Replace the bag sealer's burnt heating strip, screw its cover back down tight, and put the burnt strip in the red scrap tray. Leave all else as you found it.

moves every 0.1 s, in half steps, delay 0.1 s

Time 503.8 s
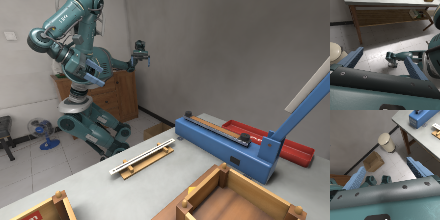C524 R435532408563564545533531411110e423457444 L455537541506564423401492486110e417551627

hold
R500494500 L500494500
R500482500e500482500 L500482500e500482500
R500464500e500464500 L500464500e500464500
R500452500e498454501 L500452500e502454499
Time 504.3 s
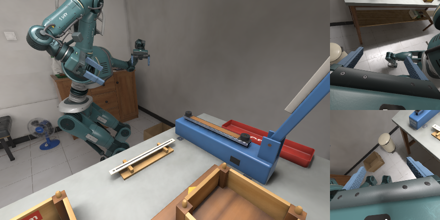C524 R435529408563564545533531411110e423456445 L455534541506564423401492486110e417550627

R500448500e498456504 L500448500e504452499
R500452500e500458503 L500452500e503454500
R500460500e502460499 L500460500e500460500
R500472500e501460492 L500472500e494466502
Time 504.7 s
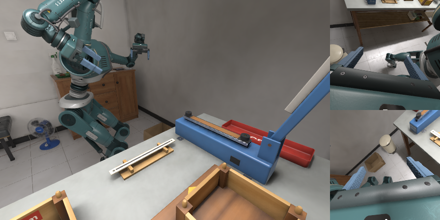C524 R435519408563564545533531411110e422446445 L455523541506564423401492486110e417540627

R500488500e501476492
hold
hold
hold
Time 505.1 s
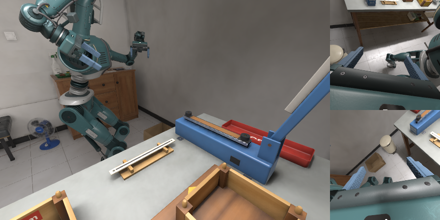C524 R435517408563564545533531411110e423441444 L455521541506564423401492486110e416536627

hold
B501500499
B504499494
B511499486
B520498476
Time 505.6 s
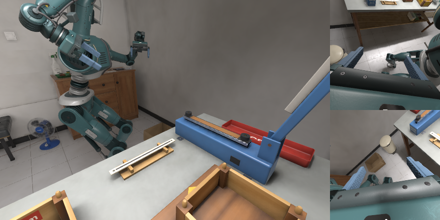C524 R435516408563564544532531410110e423441444 L455521541505564423401492486110e418536627

B528496466
B535494456
B541494448
B547493441
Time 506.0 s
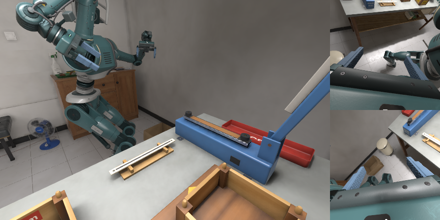C524 R436516400568564537522531407110e429441437 L472521531497564423400492497110e449536619

B553491433
B557490428
B560489424
B563489420
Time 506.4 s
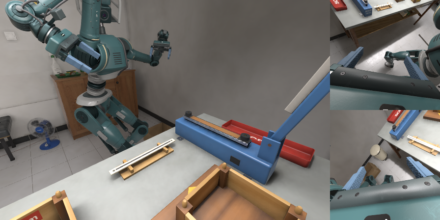C524 R437516388574564523503531405110e437441425 L497521509481564426402492518110e494536598

B564488419
B565488417
B565488418
B564488418
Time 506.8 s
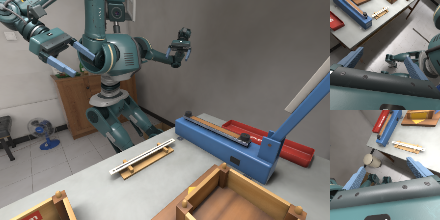C524 R434516373577564504480531407110e443441409 L522521476464564432409492541110e540536563

B562488421
B558489426
B555491430
B550492436
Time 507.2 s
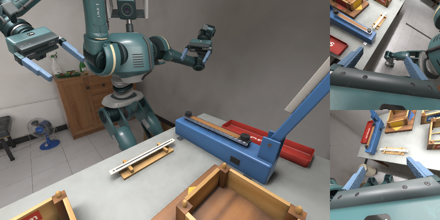C524 R427516360576564487459531414110e445441393 L536521440449564442421492560110e574536522

B544493444
B538494452
B531495461
B524497470
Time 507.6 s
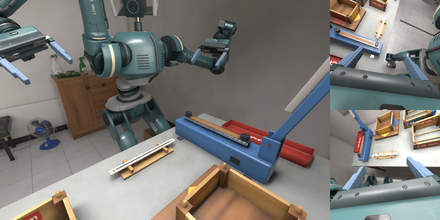C524 R422516353573564476447531421110e444441384 L541521416442564450430492571110e588536497

B516498479
B508499490
hold
hold
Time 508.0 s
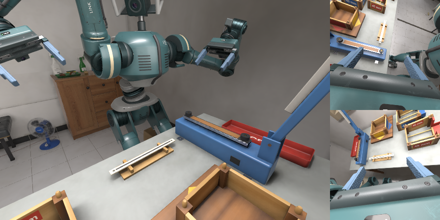C524 R419516350571564471442531424110e443441380 L542521405438564454435492576110e594536483

hold
hold
hold
E510503
E534510
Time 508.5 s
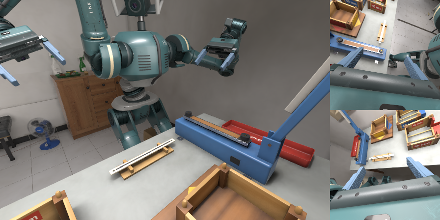C524 R419516350572564471442531424110e443441380 L542521405439564454435492575110e594536483

E568521
E601531
E624538
E630540
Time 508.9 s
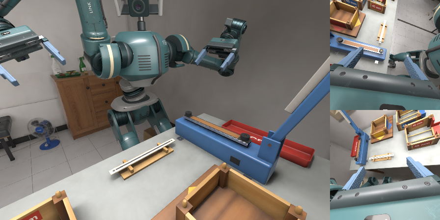C524 R419516350572564471442531424110e443441380 L542521405439564454435492575110e594536483

E619537
E592528
E556517
hold
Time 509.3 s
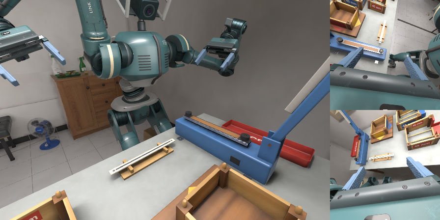C524 R419516350572564471442531424110e443441380 L542521405439564454435492575110e594536483

hold
hold
hold
hold
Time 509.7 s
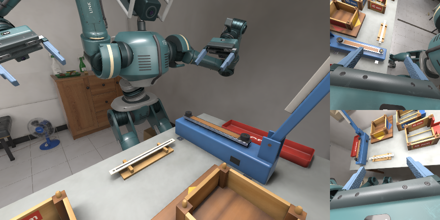C524 R419516350572564471442531424110e443441380 L542521405439564454435492575110e594536483

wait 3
R499502502503502500500
R496504505508506499500
R495506506514508499500
R493508508517510499500
R492510509520512499500
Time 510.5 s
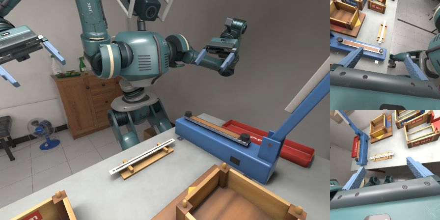C524 R419517351571565473439536429110e444442378 L542521405439564454435492575110e594536483

R491512513524514500500
R490514515527518499500e503508484
R487514518533520499500e503510484
R484514521535524499500e504514477
